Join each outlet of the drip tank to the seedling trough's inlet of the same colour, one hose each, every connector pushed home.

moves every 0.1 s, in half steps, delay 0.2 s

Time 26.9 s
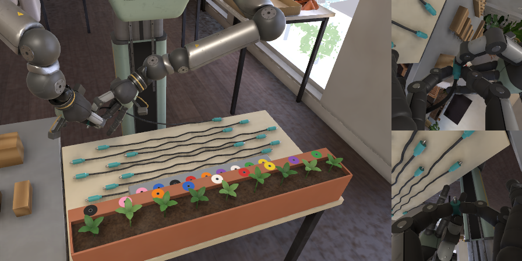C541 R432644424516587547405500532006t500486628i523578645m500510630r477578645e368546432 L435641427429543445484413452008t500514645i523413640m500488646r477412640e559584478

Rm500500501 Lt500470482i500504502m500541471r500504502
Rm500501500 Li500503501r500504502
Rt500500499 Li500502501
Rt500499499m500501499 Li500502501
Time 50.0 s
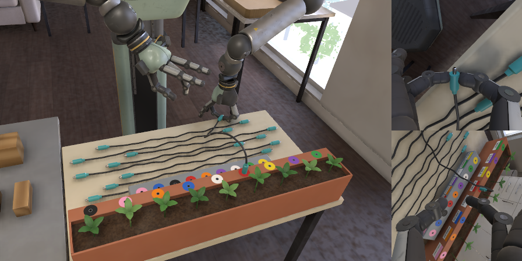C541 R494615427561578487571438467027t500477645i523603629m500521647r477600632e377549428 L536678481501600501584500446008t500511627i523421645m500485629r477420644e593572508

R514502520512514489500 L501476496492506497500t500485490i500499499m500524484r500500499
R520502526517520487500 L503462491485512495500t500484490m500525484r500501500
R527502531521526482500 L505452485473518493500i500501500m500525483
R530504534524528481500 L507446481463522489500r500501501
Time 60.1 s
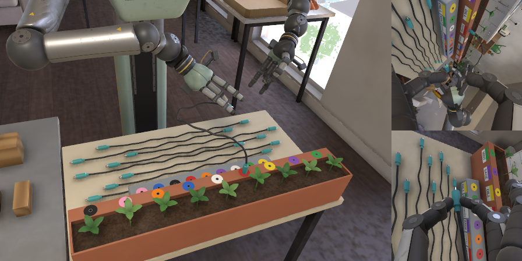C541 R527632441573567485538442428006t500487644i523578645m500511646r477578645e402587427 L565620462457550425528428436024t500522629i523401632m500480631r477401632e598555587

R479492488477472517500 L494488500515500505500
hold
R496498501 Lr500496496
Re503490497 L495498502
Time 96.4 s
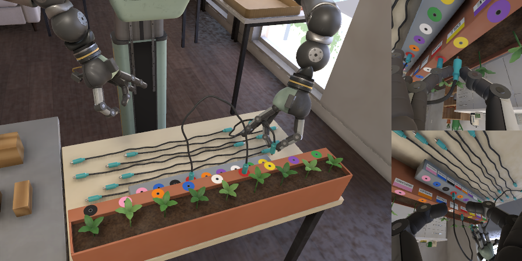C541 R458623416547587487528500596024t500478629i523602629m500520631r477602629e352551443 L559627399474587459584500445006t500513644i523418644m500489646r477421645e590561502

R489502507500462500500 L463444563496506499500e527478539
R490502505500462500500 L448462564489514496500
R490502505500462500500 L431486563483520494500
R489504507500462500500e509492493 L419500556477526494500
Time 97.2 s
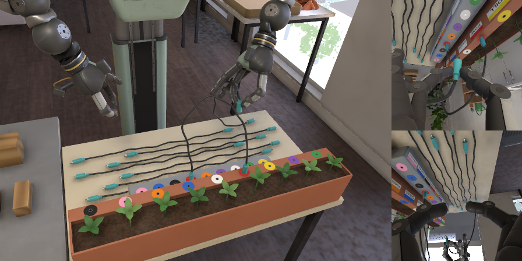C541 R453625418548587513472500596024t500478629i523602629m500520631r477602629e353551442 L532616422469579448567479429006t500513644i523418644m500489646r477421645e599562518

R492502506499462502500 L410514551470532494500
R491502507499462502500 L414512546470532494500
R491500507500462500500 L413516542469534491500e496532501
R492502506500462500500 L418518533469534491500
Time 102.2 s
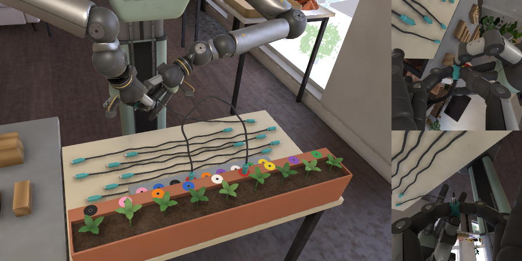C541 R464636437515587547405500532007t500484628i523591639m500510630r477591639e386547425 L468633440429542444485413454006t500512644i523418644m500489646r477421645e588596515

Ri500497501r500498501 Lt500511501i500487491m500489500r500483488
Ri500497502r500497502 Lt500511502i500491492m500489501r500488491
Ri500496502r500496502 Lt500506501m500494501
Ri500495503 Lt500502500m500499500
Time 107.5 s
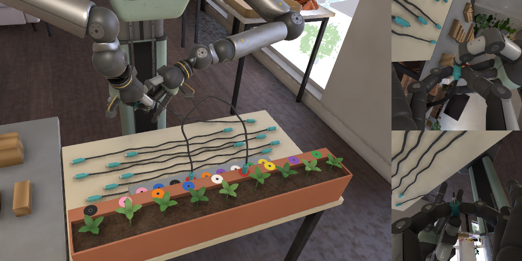C541 R464636437515587547405500532007t500484628i523577645m500510630r477578645e386546425 L468634440427535441488409461008t500514645i523403634m500489646r477401633e588599518

Li500505503r500507505
Li500507504r500505504
hold
Li500506504
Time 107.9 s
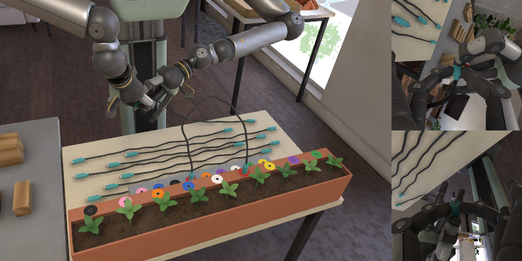C541 R464636437515587547405500532007t500484628i523577645m500510630r477578645e386546425 L468634440427535441488409461008t500514645i523409638m500489646r477407638e588599518

Lt500488495i500501501m500519491r500498498
Lt500495498i500492495m500508496r500493495
Lt500502500i500484489m500498500r500492494
Lt500504500i500485489m500495500r500490493
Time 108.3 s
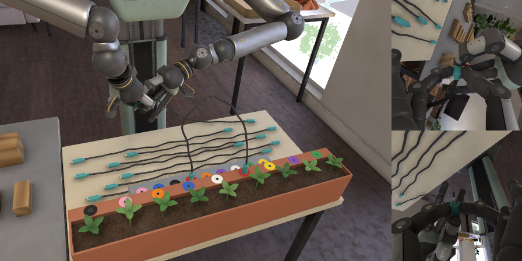C541 R464636437515587547405500532007t500484628i523577645m500510630r477578645e386546425 L468634440427535441488409461008t500514645i523415642m500489646r477411640e588599518

Lt500504500i500490492m500495500
Lt500504500i500495495
Rt500511493m500484490 Lt500502500r500495496
Lm500500501
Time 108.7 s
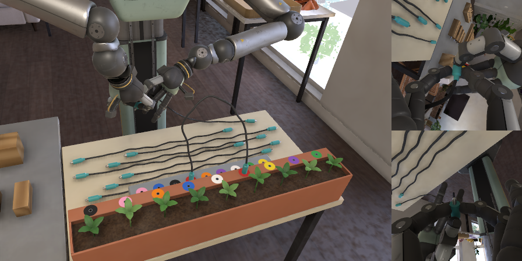C541 R464636437515587547405500532007t500484628i523577645m500510630r477578645e386546425 L468634440427535441488409461016t500518645i523400631m500484646r477401633e588599518

Lt500499500i500499499m500501500
hold
Lt500500501m500501500
L499498504t500497500m500504500
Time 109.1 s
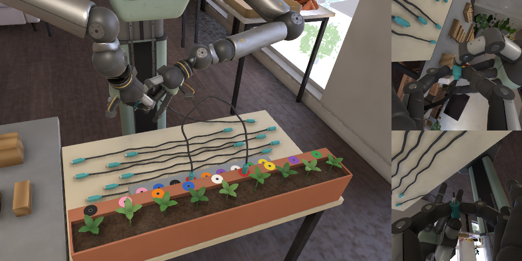C541 R464636437515587547405500532007t500485628i523577645m500510630r477578645e386546425 L468634440427535441488409461018t500519645i523398629m500483647r477398630e588599518

Lt500495500m500505500
Lm500505500
Lt500495500m500505500
Lt500496499i500501501m500507498
Lt500489496i500503503m500516493r500503503
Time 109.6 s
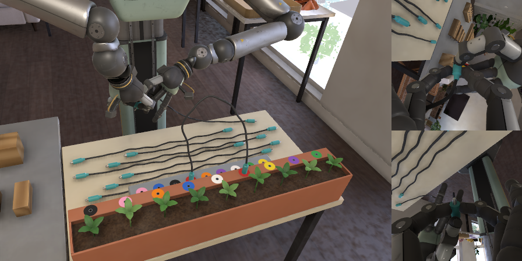C541 R464636437515587547405500532007t500485628i523577645m500510630r477578645e386546425 L468634441427535441488409461011t500516645i523398629m500486647r477398629e588599518

Lt500483492i500505504m500525487r500506505
Lt500483492i500506505m500525487
Li500506505r500506505
Li500506505r500506505
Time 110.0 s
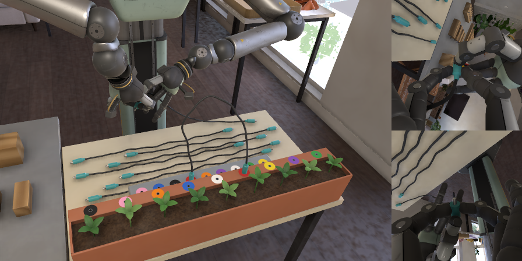C541 R464636437515587547405500532007t500485628i523577645m500510630r477578645e386546425 L468634441427535441488409461008t500514645i523400631m500488647r477400631e588599518

Li500507505r500506505
Li500507504r500506504
Rt500509495m500485492 L499498502t500483493i500507504m500526487r500504503
Rt500504498m500493497 Lt500475486i500507504m500537476
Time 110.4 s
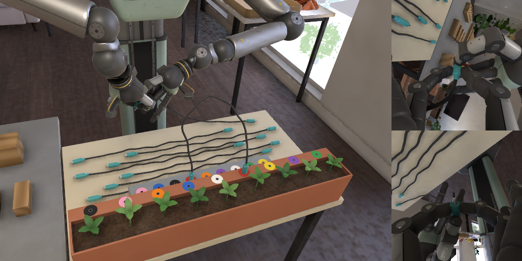C541 R464636438515587547405500532007t500485628i523577645m500510630r477578645e386546425 L468634441427535441488409461008t500514645i523407637m500488647r477407637e588599518

Rt500499500m500499500 Lt500471483i500506504m500542470r500503502
Rm500500499 Lt500471483i500506503m500543470r500501501
Rm500500499 Li500507503
Rt500499499m500500499 Li500506503
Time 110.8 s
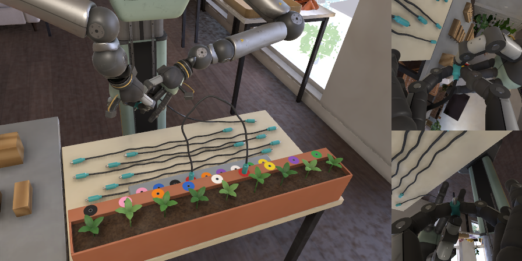C541 R464636437515587547405500532010t500483629i523577645m500511631r477578645e386546425 L468634441427535441488409460007t500513644i523416642m500488646r477411640e588599518

Rt500498500i500502499m500502500r500502499
Rt500494500i500506497m500507499r500506497
Rt500492501i500515492m500510499r500513493
Rt500494501i500515492m500508500r500514492
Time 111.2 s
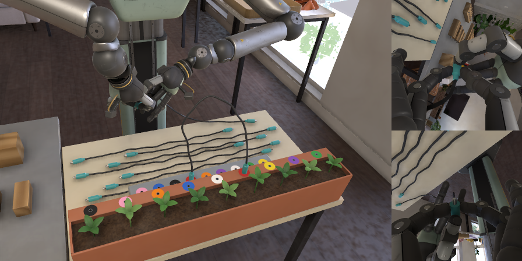C541 R464636437515587547405500532013t500482628i523578645m500512631r477579644e386546425 L468634441427535441488409461006t500513644i523422645m500488646r477412641e588599518

Rt500498501i500517489m500504501r500513492
Rt500502500i500512491r500511492
Rt500502500i500509493r500509493
Rm500499500r500507494
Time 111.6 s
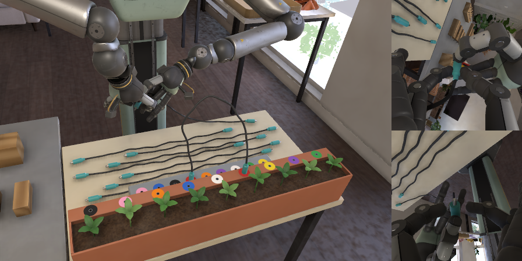C541 R464636437515587547405500532027t500476629i523593637m500520630r477592637e386546425 L468633441427535441488409461006t500513644i523422645m500488646r477412641e588599518

hold
Ri500501499r500503498
R500498500
R496494492
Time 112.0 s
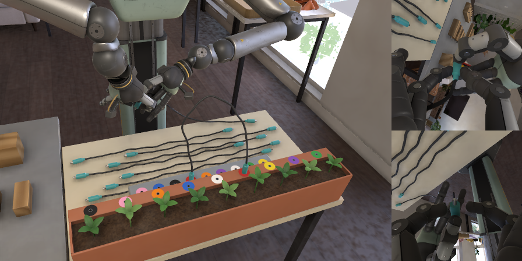C541 R464636437515587547405500532025t500478629i523602630m500520631r477601630e386546425 L468634441427535441488409461006t500513644i523422645m500488646r477412641e588599518

R493490485
R483484477 L501498504
R471478469 L502498507
R453472460 L508494507502496501500
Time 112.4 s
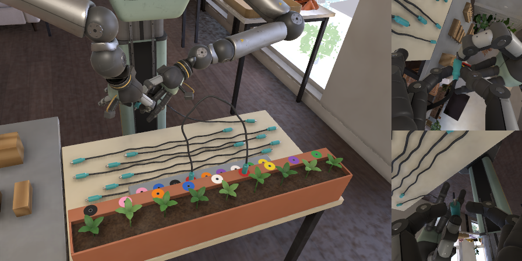C541 R464635435515587547405500532024t500478629i523602629m500520631r477603629e386546425 L468634441427535441488409461006t500513644i523422645m500488646r477412641e588599518

R434470458 L518488509506492502500
R435472462500506500500e466476518 L535482504515486505500
R444474466500516500500e464484519 L552478497525478507500
R466482475499528502500 L565474491531470509500
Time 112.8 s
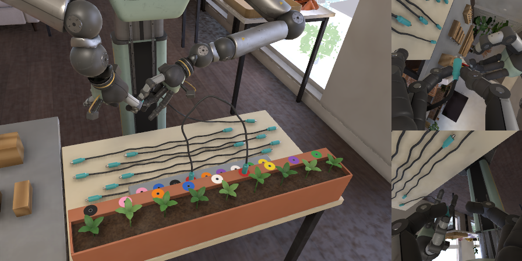C541 R454630427516587547405500532024t500478629i523602629m500520631r477603629e380542428 L470632442429536440490410458006t500513644i523422645m500488646r477412641e589598520

R490490486499538502500 L569474486533466509500
R506492494500546500500 L573474485537464511500
R511494498500550500500 L573472485537464511500
R511494498498552499500 L571472485537466511500e519436494
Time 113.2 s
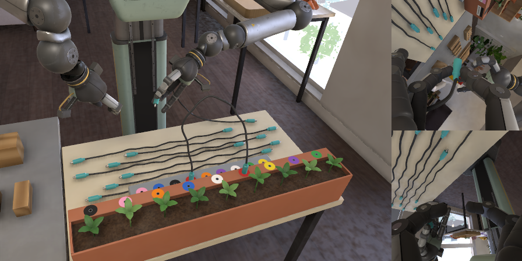C541 R446626421524587543413500550024t500478629i523602629m500520631r477603629e370542432 L483628440439545434507421440006t500513644i523423645m500488646r477412641e595590524

R514494496498552499500 L574472484537464511500e516434491
R514494496498550499500 L575474480535466510500
R514494496500552500500 L581476474535466510500
R514492496501552498500 L586480467535466510500
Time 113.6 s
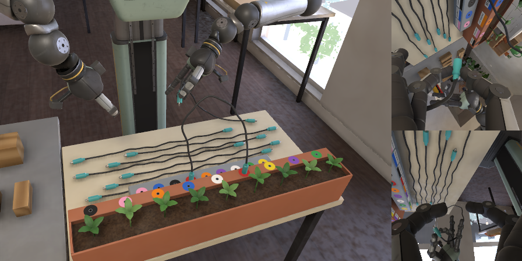C541 R449625419538587530438500579024t500478629i523602629m500520631r477603629e360546437 L499622436452558434531440426006t500513644i523423645m500488646r477412641e599577524

R515494499499550497500 L589482459535468510500
R515494499498550499500 L591482453533468509500
R514494496498552499500 L591482452533468509500
R514494496500552500500e492498506 L594484450533470509500
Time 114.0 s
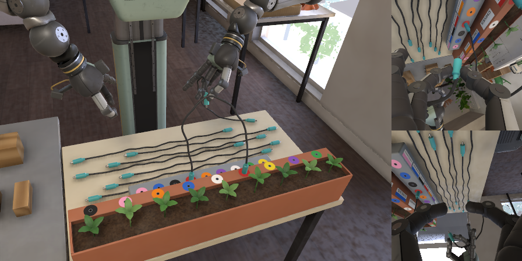C541 R453624418547587514472500596024t500478629i523602629m500520631r477603629e353549442 L518618429463570439554463424006t500513644i523423645m500488646r477412641e601568523

R516494497500552500500e498492499 L594484450531470509500
R515494499498550499500 L592488450530470506500
R515494499498546499500 L588492448530472506500e476470449
R511494500500536500500 L573508443521478505500e475478445
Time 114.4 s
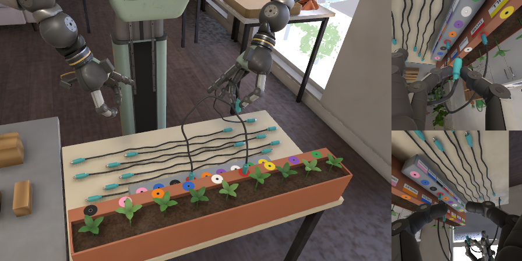C541 R456624416549587495511500599024t500478629i523602629m500520631r477603629e351549444 L538615419469581450573486433006t500513644i523423645m500488646r477412641e599562518

R507496498500524500500 L559526436514484503500
R502498501500514500500 L538548439508492501500
R501498503 L524562449
L515568465498500499500
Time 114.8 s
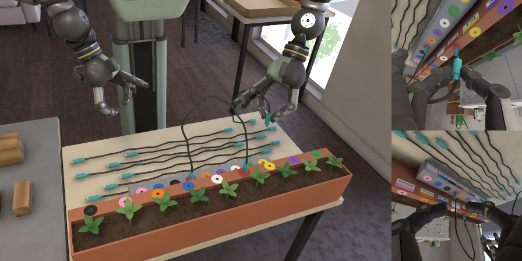C541 R459623415545587481539500592024t500478629i523602629m500520631r477603629e354548442 L557618404473587460584501445006t500513644i523423645m500488646r477412641e592558504

L509570482
L503558492
L501538498
L500518500
